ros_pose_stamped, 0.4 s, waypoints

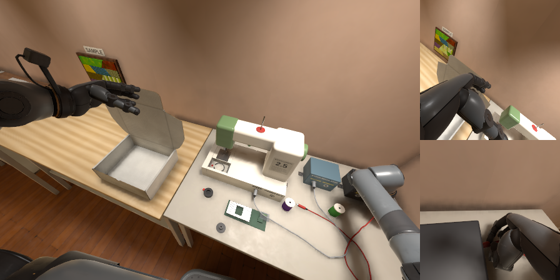R 530 -590 29, 31 -2 -95, -72 -66 -22, 0, tips 12 45 105, 25 55 110, 6 45 63, -14 43 56. L 452 289 477, 40 -78 -47, -84 -52 15, 96, tips 17 13 122, 29 -106 123, 6 -107 125, -18 -107 121. Base. Camera 125 16 722, 67 14 -73, 21 -98 0
right_pose: {position: {x: 0.5301, y: -0.5901, z: 0.0294}, orientation: {x: -0.899, y: 0.409, z: -0.147, w: 0.054}}
right_gripper: {position: 0.0000}
right_thumb: {thumb_x: 0.0122, thumb_y: 0.0450, thumb_z: 0.1049}
right_index: {index_x: 0.0246, index_y: 0.0550, index_z: 0.1105}
right_middle: {middle_x: 0.0056, middle_y: 0.0449, middle_z: 0.0629}
right_ring: {ring_x: -0.0136, ring_y: 0.0428, ring_z: 0.0562}
left_pose: {position: {x: 0.4520, y: 0.2885, z: 0.4769}, orientation: {x: 0.767, y: -0.386, z: 0.413, w: 0.303}}
left_gripper: {position: 0.0960}
left_thumb: {thumb_x: 0.0169, thumb_y: 0.0126, thumb_z: 0.1220}
left_index: {index_x: 0.0291, index_y: -0.1060, index_z: 0.1235}
left_middle: {middle_x: 0.0056, middle_y: -0.1069, middle_z: 0.1246}
left_ring: {ring_x: -0.0180, ring_y: -0.1070, ring_z: 0.1210}
base: {forward: 0.0000, left: 0.0000, turn_left: 0.000}

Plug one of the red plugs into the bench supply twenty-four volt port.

right_pose: {position: {x: 0.5411, y: -0.5838, z: 0.0334}, orientation: {x: -0.902, y: 0.400, z: -0.152, w: 0.057}}
right_gripper: {position: 0.0001}
right_thumb: {thumb_x: 0.0214, thumb_y: 0.0629, thumb_z: 0.0923}
right_index: {index_x: 0.0226, index_y: 0.0291, index_z: 0.0890}
right_middle: {middle_x: 0.0056, middle_y: 0.0439, middle_z: 0.0637}
right_ring: {ring_x: -0.0135, ring_y: 0.0429, ring_z: 0.0561}
left_pose: {position: {x: 0.4542, y: 0.2897, z: 0.4766}, orientation: {x: 0.767, y: -0.385, z: 0.412, w: 0.305}}
base: {forward: 0.0001, left: 0.0000, turn_left: 0.000}
